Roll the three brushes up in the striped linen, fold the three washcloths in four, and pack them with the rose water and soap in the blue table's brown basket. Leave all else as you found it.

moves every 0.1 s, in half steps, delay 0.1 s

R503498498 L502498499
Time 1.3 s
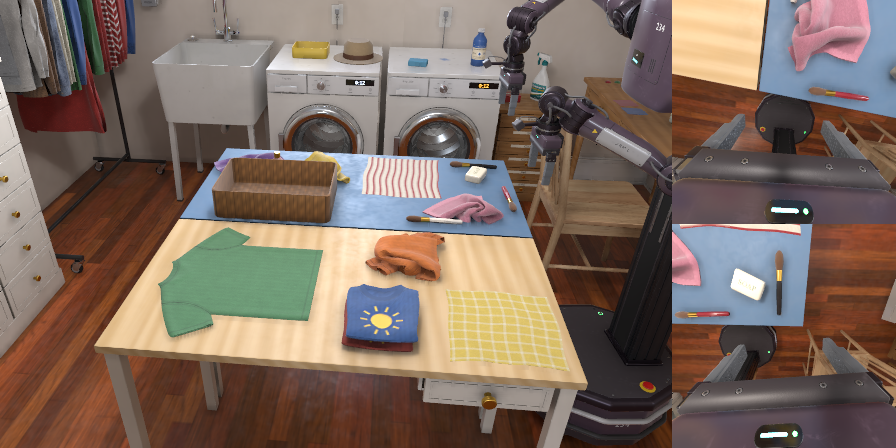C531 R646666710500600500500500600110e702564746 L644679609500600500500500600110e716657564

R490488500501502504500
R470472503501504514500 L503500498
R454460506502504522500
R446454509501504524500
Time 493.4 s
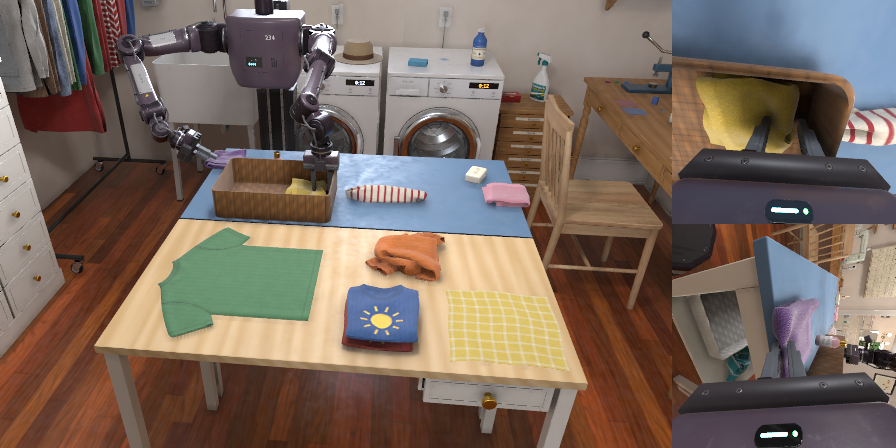C531 R390718721588547491546411495009e307635787 L488714653500600500599500490038e486632731

L502486506
L502480506e504484499
L502472506e509474498
L503464508
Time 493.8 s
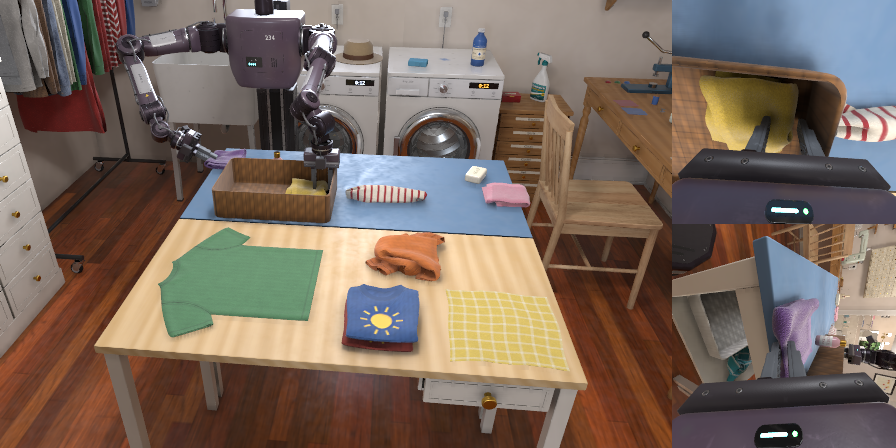C531 R390718721588547491546411495009e307635787 L489712653500600500599500490038e487630730

L502456509
L498448507e487484503
L498444507e488480501
L499450508e480496500
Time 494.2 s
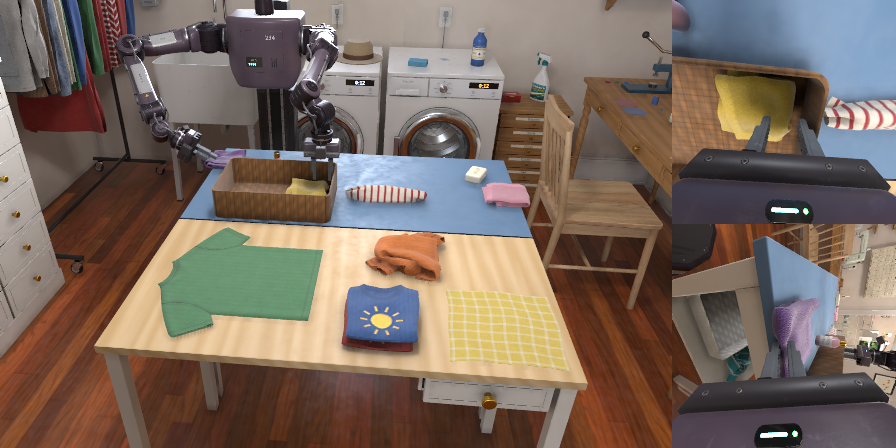C531 R390718721588547491546411495009e307635787 L489703653500600500599500490038e488623731

L502470509e479512499
L499492508e483516498
hold
hold
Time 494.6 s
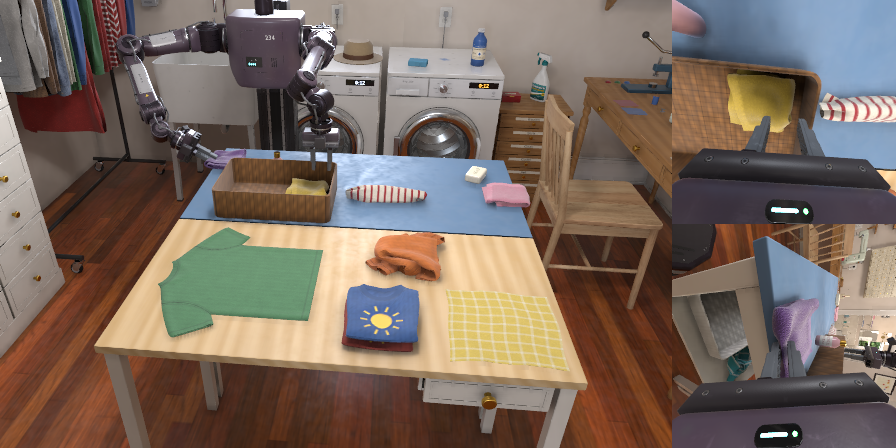C531 R390718721588547490546411495009e307635787 L488696653500600500599500490038e485623731

hold
hold
L503498508
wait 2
R503484500502500509500 L500482520499500508500e529480505
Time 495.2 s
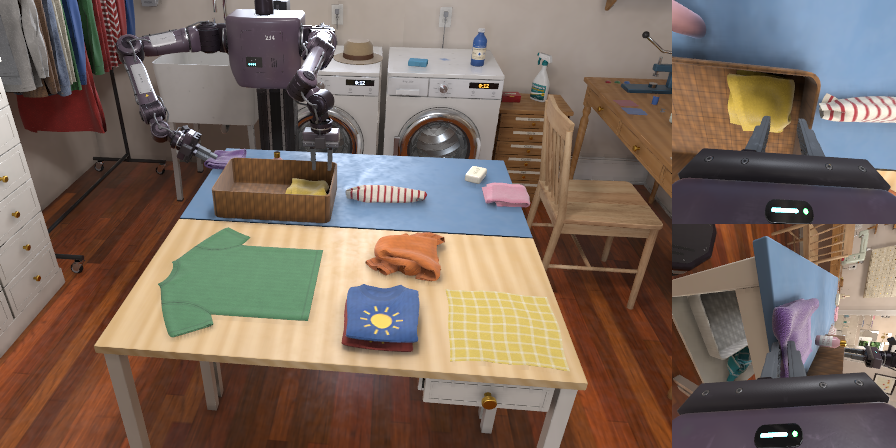C531 R390718721588547491546411495009e307635787 L488696653500600500599500490038e485623731

R506468501502500519500 L498462530502500516500e558454506
R508460501501500524500 L500456533502500519500e565450513
R510462503503500523497 L497466535501500517500e562462515
R510462500503500523500 L493472531501500517500e552472515
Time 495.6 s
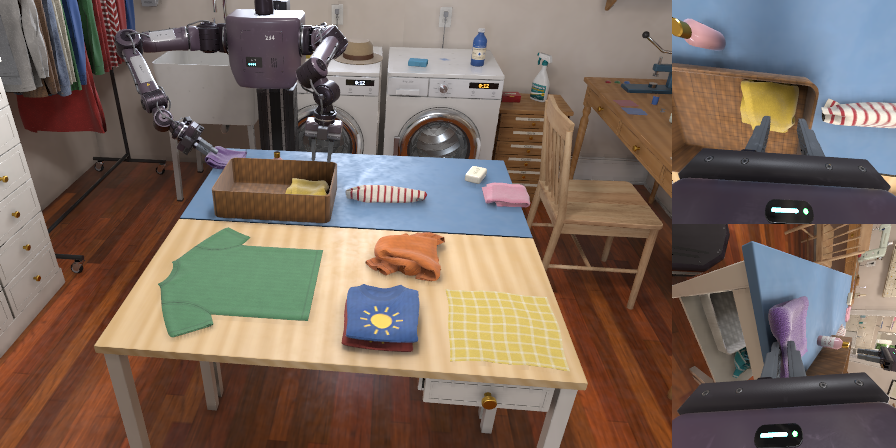C531 R391712721581558491558419494009e306630788 L488689658490599501599510490038e496614733

R514464499502500526500 L489478529502500516500e539478515
R516464498502500526500 L486480528502500516500e533484513
R516462501502500526500 L485480527502500516500
R517460499502498529500 L485480527502500516500
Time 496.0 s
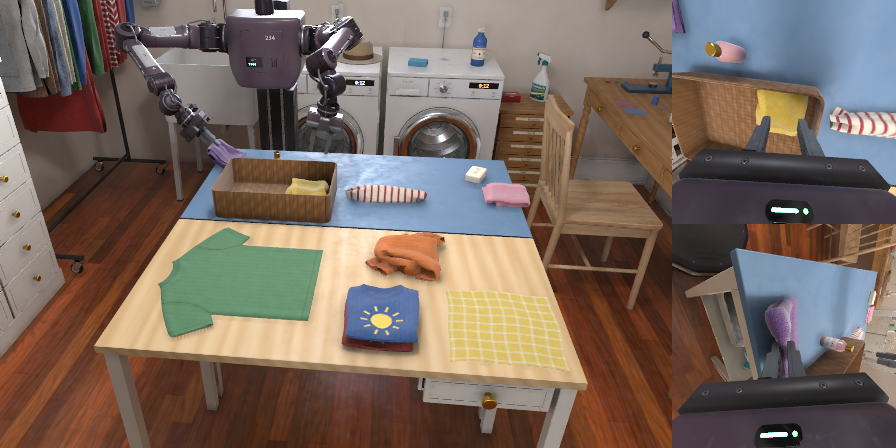C531 R394704720569572492572431492009e307623786 L485683663478597502597522490038e509608737

R518458497503498530500 L484480528501500517500e533488517
R519452495503500530500 L480478530502500519500
R522446493503500533500 L479476534503500520500
R523442487504500535500 L476476534502502522500
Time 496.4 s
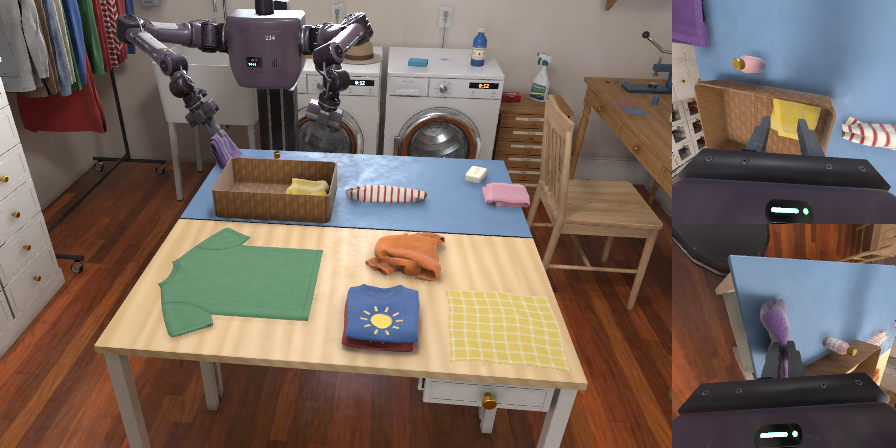C531 R397695719551586495585449491009e313614780 L481679668465594503593535490038e518606741

R524440482503500533500 L474478532502502522500
R521442478502500529500e574434455 L475478530502502519500
R516444475503500523500 L475480527502502519500
R508450474501500514500 L474484522503502518500
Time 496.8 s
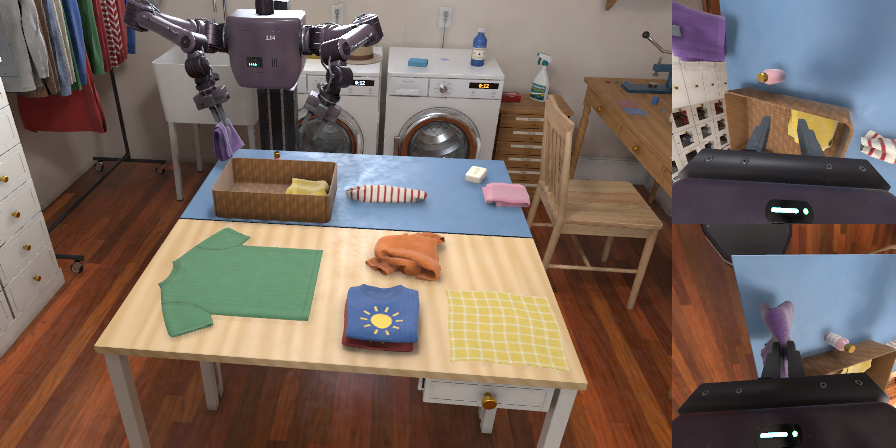C531 R402682714530595497595470490009e326600769 L476674675452587505587549490038e527607746

R505456471 L476488521502502516500
R501460466 L478490520501500514500
R501464462 L481490517503500513500
R503466458 L484490515501502512500
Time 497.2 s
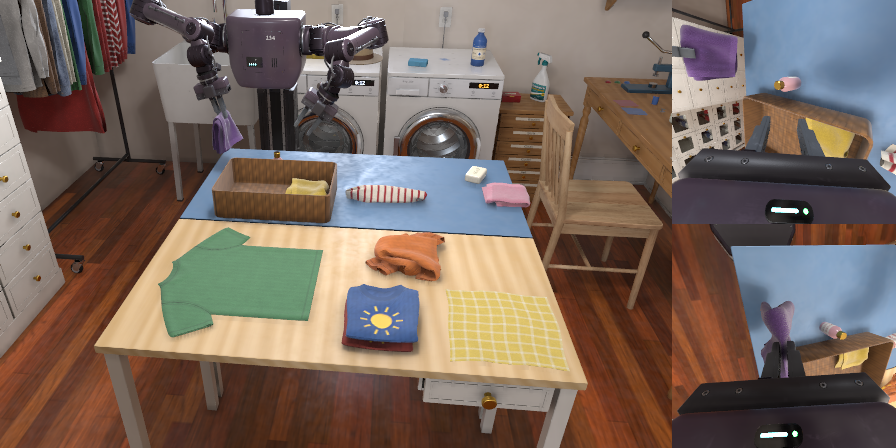C531 R404672707526596497596474490009e334594766 L471672679442581507580559490038e532610749

R502468453 L485492514501502512500
R500472452499500498500 L487492513501500512500
R501474449499500496500 L486492511500500510500
R501476449499500496500 L486492511500500510500
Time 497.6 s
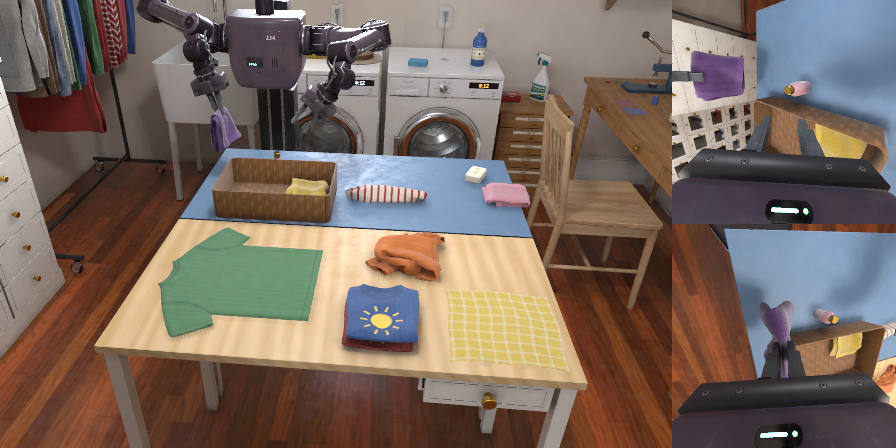C531 R404666696527596497596472490009e341591763 L468670681435575508575566490038e535613750

R501478446499500496500 L487494510502500509500
R503482445499500493500 L491496507501502507500
R502486448498500491500 L491496505499502506500
R498490468 L494498505
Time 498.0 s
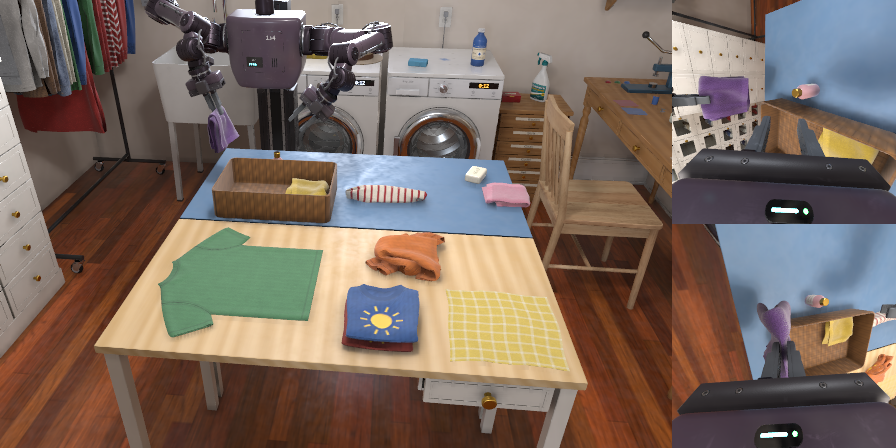C531 R405662683532595497594468490009e350592758 L466669682430571509571570490038e537615751

L496498505501500502500
hold
hold
L497498502
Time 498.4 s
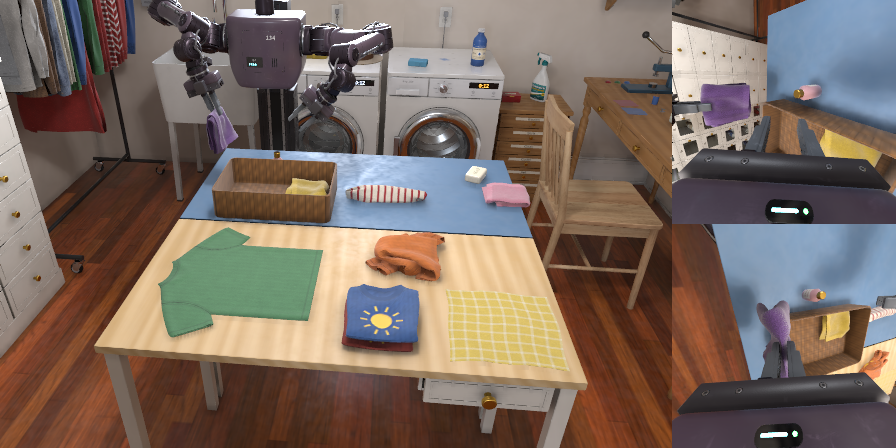C531 R405661681533594497594466490009e353592756 L466669683430570510570571490038e537615751

hold
L496498501
R498502504 L494498499
R496502505 L494498499
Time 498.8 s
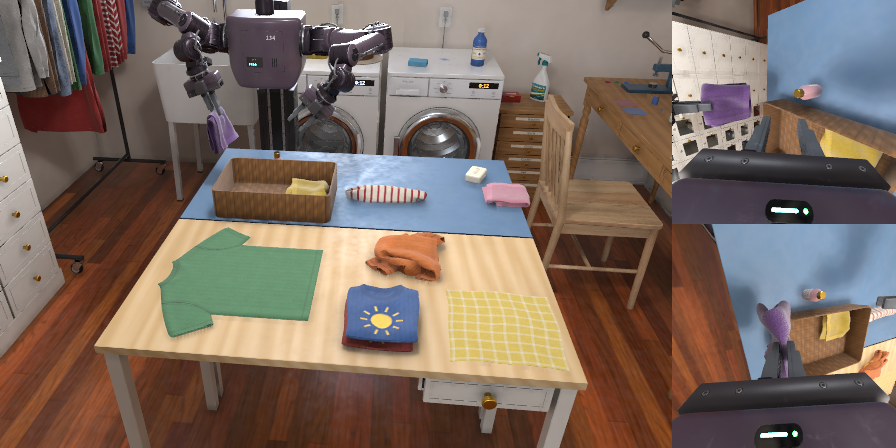C531 R405661680533594496594467490009e353592756 L465669682430570510570571490038e537615751

hold
hold
hold
hold
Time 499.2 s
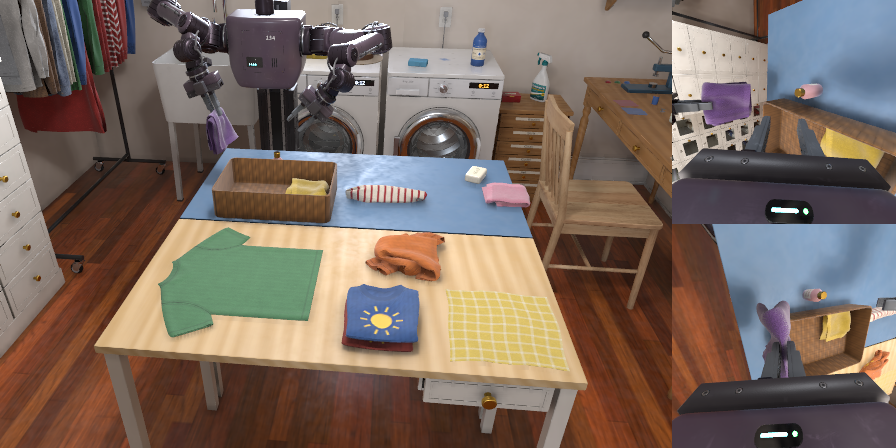C531 R405661681533594496594467490009e352592756 L465669682430570510570571490038e537615751

hold
hold
hold
hold
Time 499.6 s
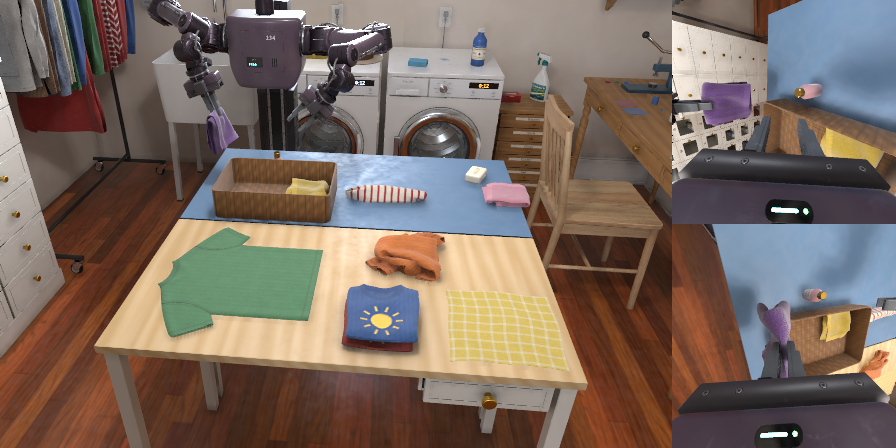C531 R405661681533594496594467490009e352592756 L465669682430570510570571490038e537615751

hold
hold
hold
hold
hold
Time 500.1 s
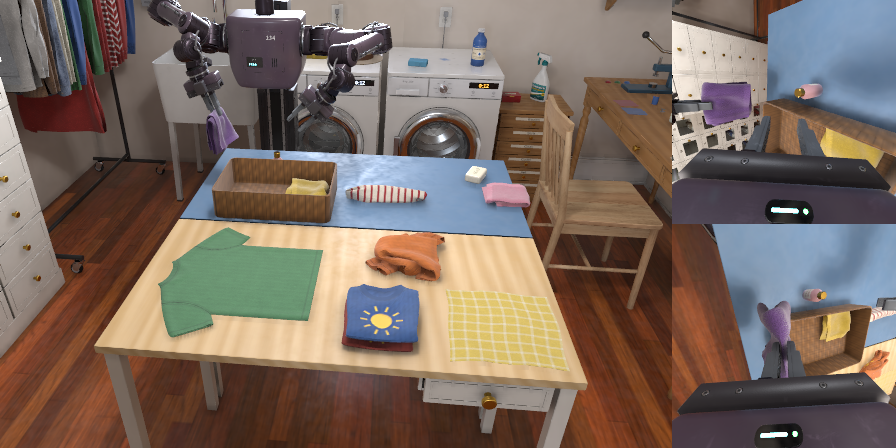C531 R405661681533594496594467490009e352592756 L465669682430570510570571490038e537615751

hold
hold
B502506500
B504517500
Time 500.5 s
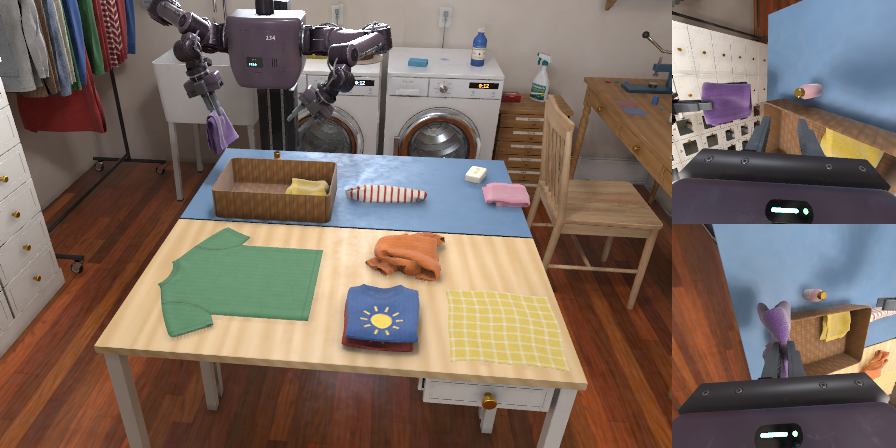C531 R405661681533594496594467490009e352592756 L465669682430570510570571490038e537615751

B507531500
R510500500500500500500 B510542500
B513549500
B514552500
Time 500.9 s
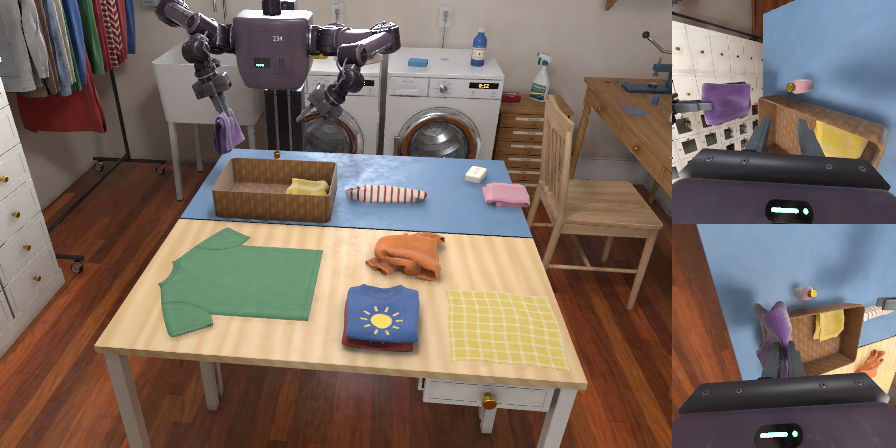C531 R415661677534594496593466490009e364593752 L475669678430571510570571490038e548615746

L497498502 B513552500
B511548500
B510540500
B508529500
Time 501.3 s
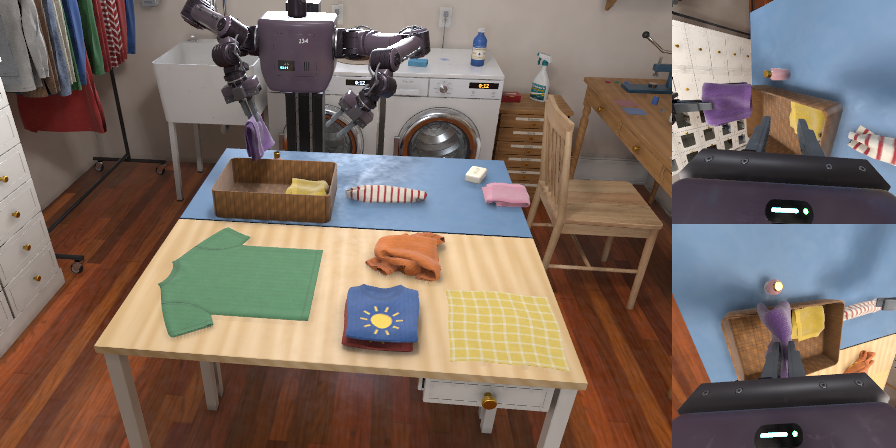C531 R439661668534594497594466490009e385593744 L499670669429570510570571491038e570615738

B504517500
hold
hold
hold
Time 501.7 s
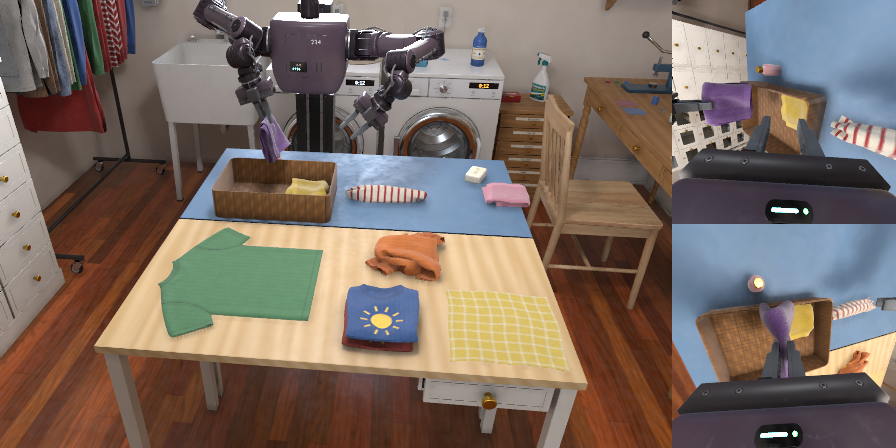C531 R447661665534594497594466490009e393592742 L507670666429570510570571490038e579615735

hold
hold
hold
hold
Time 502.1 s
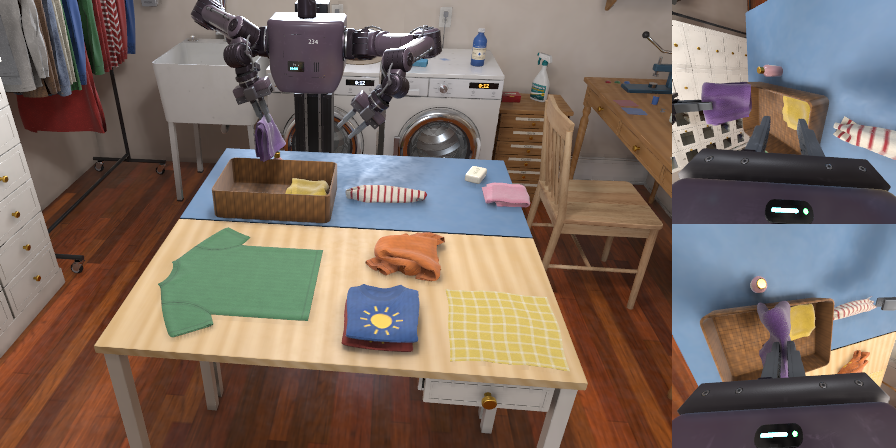C531 R446661666534594496593466490009e394593741 L506669667430570510570571490038e578615735

hold
hold
hold
hold
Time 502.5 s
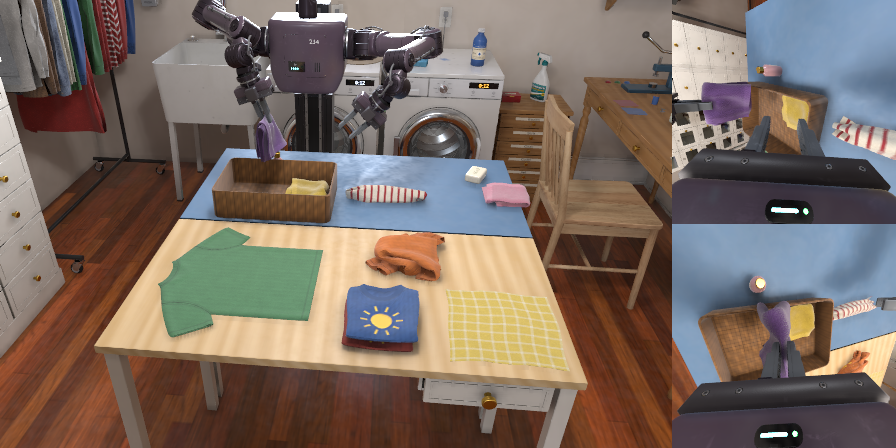C531 R446661666534594496594466490009e394592741 L506669667430570510570571490038e578615735

hold
hold
hold
hold
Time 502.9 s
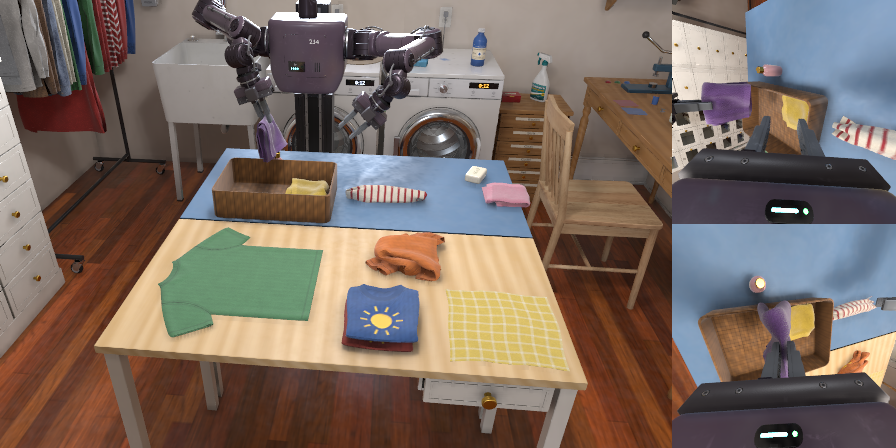C531 R446661665534594496594466490009e394592741 L507669667430570510570571490038e578615735

hold
hold
hold
hold
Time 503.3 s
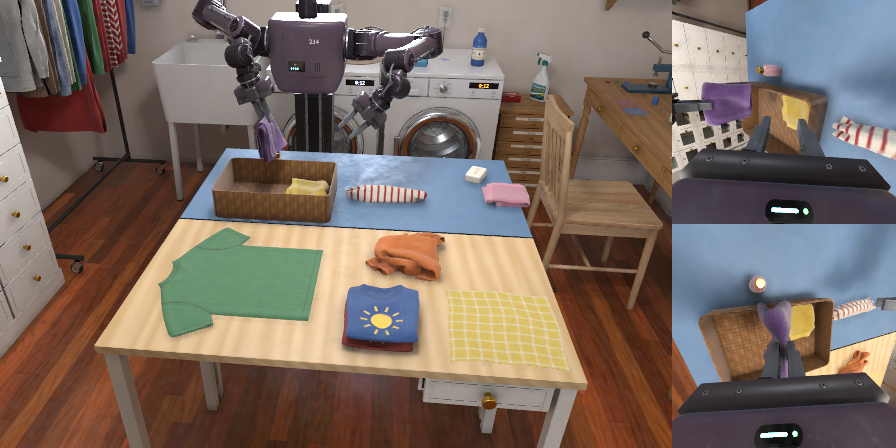C531 R446661665534594496594466490009e394592741 L506669667430570510570571490038e578615735

hold
hold
hold
hold
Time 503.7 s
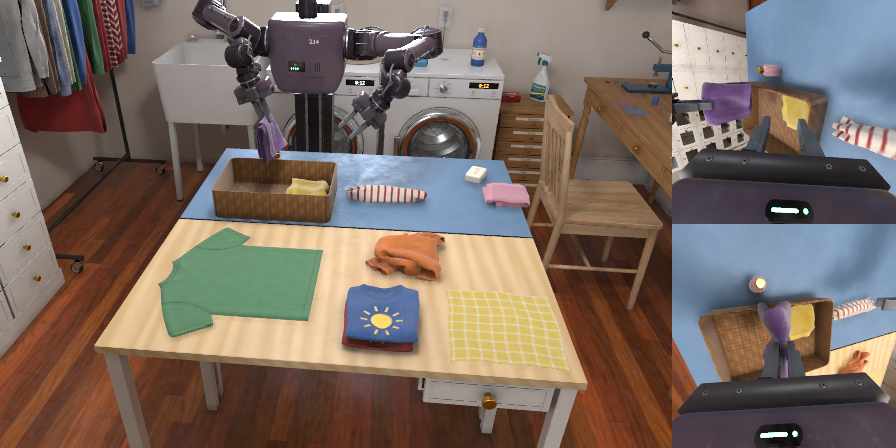C531 R446661665534594496594466490009e394592741 L506669667430570510570571490038e578615735

hold
hold
hold
R506502495499500496500
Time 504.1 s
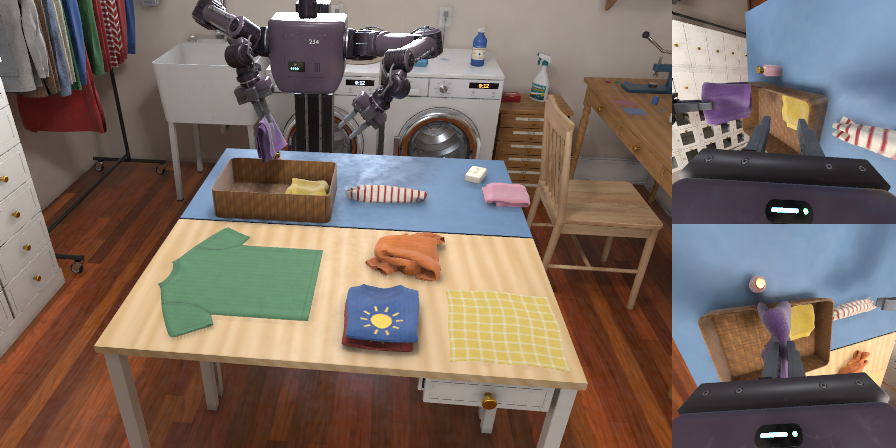C531 R446661665534594496594466490009e394592741 L506669667430570510570571490038e578615735

R517506487499500488500
R521510484497500487500
R518510484499500488500
R517510487499500488500
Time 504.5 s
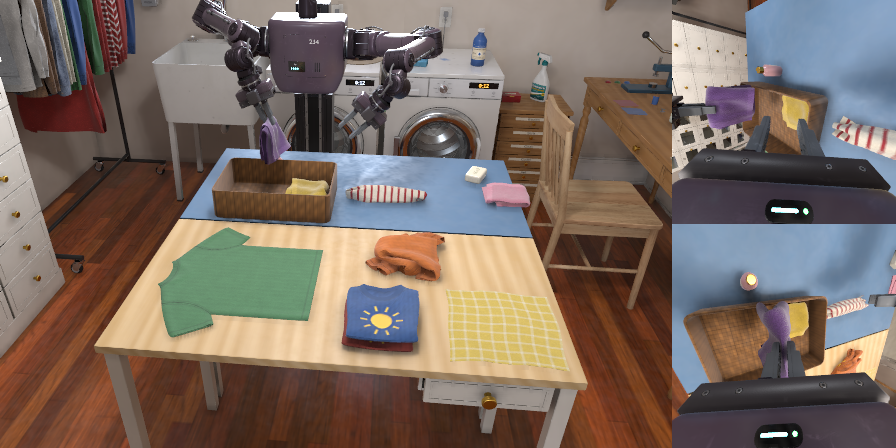C531 R449663663539592496591460490009e394595740 L507669667430570510570571490038e578615735

R519510488499500486500
R519512488499500486500
R517514489497500487500
R517512492497500487500
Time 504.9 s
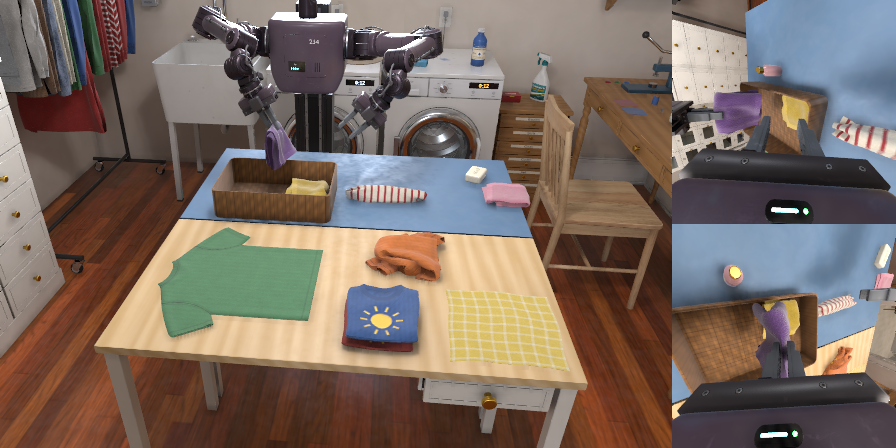C531 R453665659547588495588453490009e394600737 L507669667430570510570571490038e578615735

R516514495497500487500
R518516494497500487500
R519516495499500486500
R520518497499500486500
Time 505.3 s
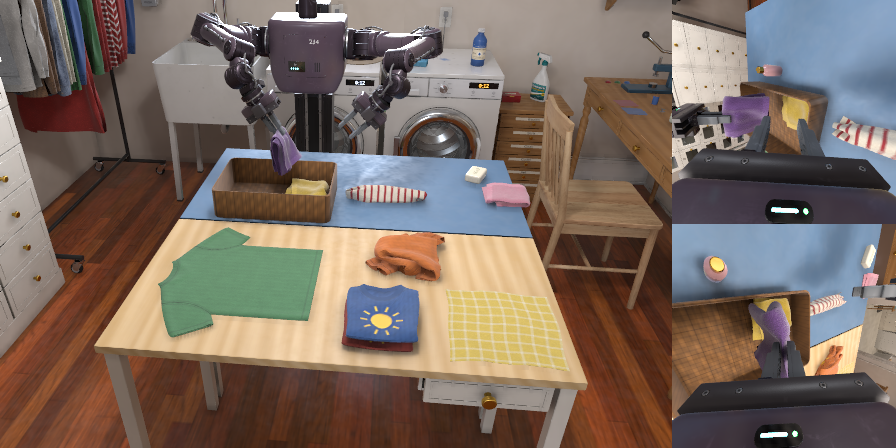C531 R458669657555583494583444492008e392606736 L506669667430570510570571490038e578615735

R518520497498500484500
R518520497498500484500
R514522499497502487500
R513522500499502488500
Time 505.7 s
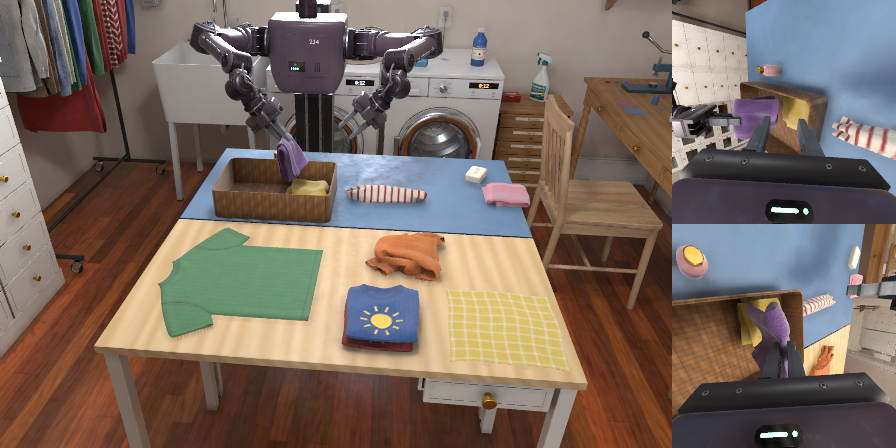C531 R462674655564577493576436492008e390612735 L506669667430570510570571490038e578615735

R511522501499500488500
R506522501499500488500
R501524502499500488500
R497526502499500488500
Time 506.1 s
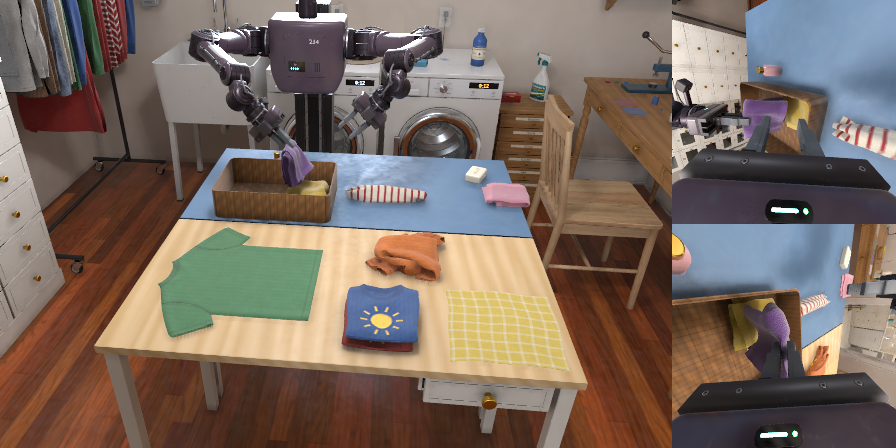C531 R465679654570571492571430492008e388618734 L507669667430570510570571490038e578615735

R495528504500500490500
R492526503499500493500
R491524505498500494500
R486520505
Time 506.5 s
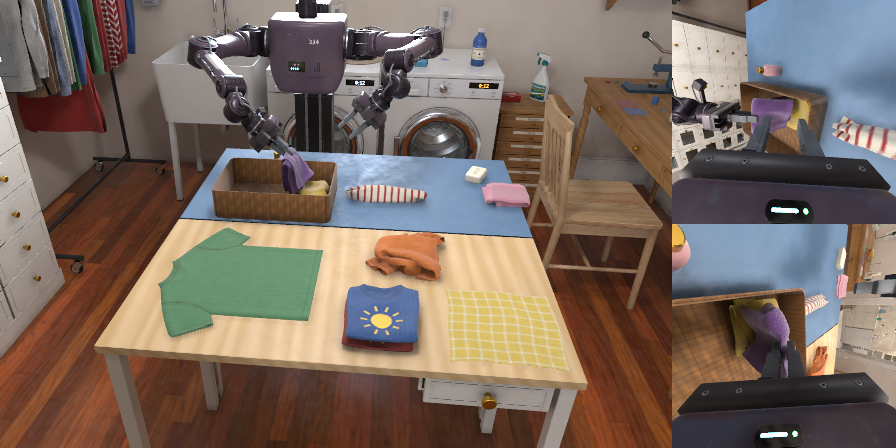C531 R464685654574566492566425493008e386624734 L506669667430570510570571490038e578615735

R481518505500500500500
R475518507
R472516506
R469514506500500500500
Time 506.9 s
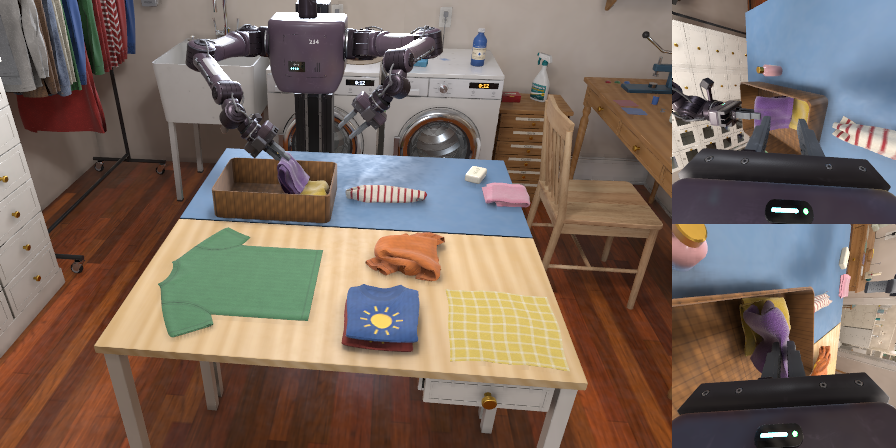C531 R461690655575566492566425493008e383626735 L506669667430570510570571490038e578615735

R469514506500500503500
R469516506501500504500
R471514505501500507500
R468514504500500510500
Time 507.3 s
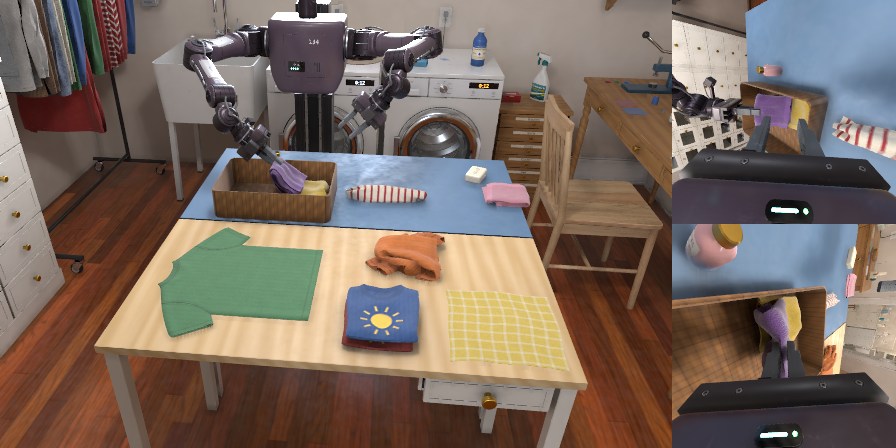C531 R454694656573567492567426493008e381627736 L506669667430570510570571490038e578615735

R468516504501500514500
R469516506502500516500
R472514506502500516500
R472514506501500517500
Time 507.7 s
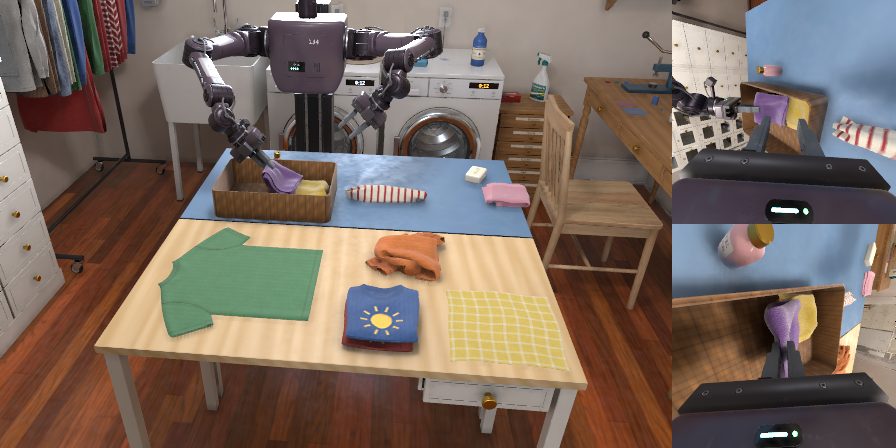C531 R448697656567574493574433492008e382625736 L506669667430570510570571490038e578615735

R475514507501500517500
R479512506502500516500
R479512506502500516500
R480510503501500517500
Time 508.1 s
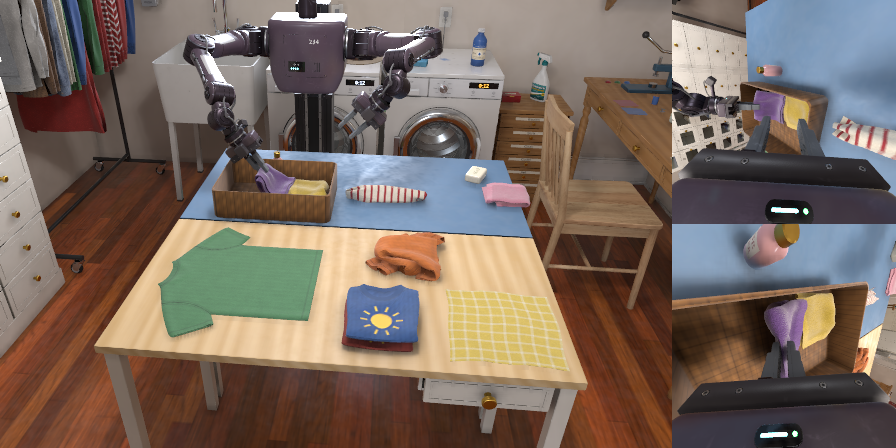C531 R442701657557582494581443491008e383622736 L506669667430570510570571490038e578615735

R481510505501500517500
R482510506502500516500
R481510505502500516500
R482510503501500517500
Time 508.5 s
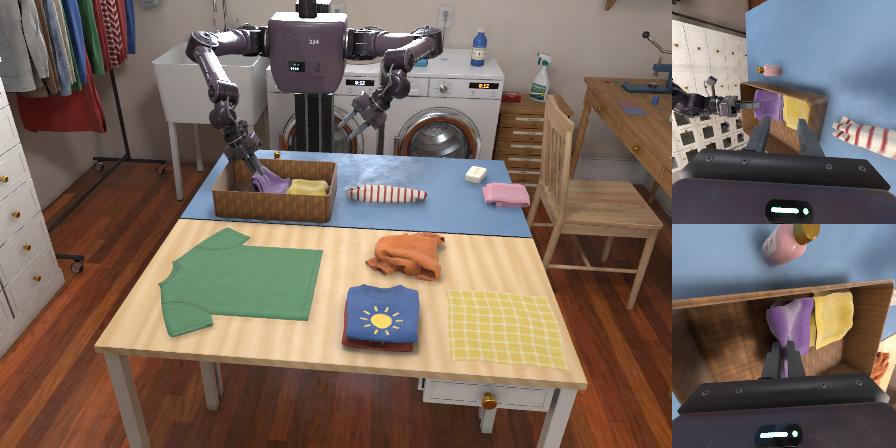C531 R438703657547588495588453490008e386619735 L506669667430570510570571490038e578615735

R484510505501500517500
R481512505501500517500
R481512505502500516500
R479514506502500516500
